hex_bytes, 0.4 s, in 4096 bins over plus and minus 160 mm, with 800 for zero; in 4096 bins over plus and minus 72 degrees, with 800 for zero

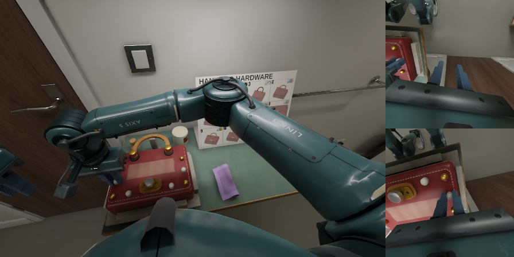R -230 385 188, 0 100 0, -98 0 -18, 14. L -393 309 129, -1 100 0, -100 -1 -1, 30. Base. Head -10 43. Camera 482, 0 68 73, 100 0 0

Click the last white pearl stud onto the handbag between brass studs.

7FD7D87B9800800800BCC800800800800800800B9F800800800800800
